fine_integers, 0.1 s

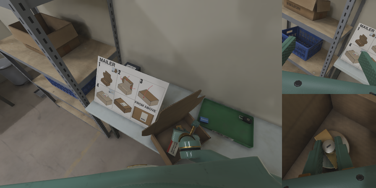R 308 -244 50, 60 -23 -77, -36 -93 0, 21. L 196 492 326, 98 -16 -10, -15 -99 6, 110. Base. Camera 102 -7 693, 58 -6 -81, -10 -100 0
30762,-24436,5032,27932,-5179,10137,2083,19631,49217,32624,22233,-1065,20045,11000,0,0,0

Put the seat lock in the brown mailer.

30760,-24455,4996,27925,-5175,10138,3583,19644,49201,32629,22234,-1066,20046,11000,-7,5,-1
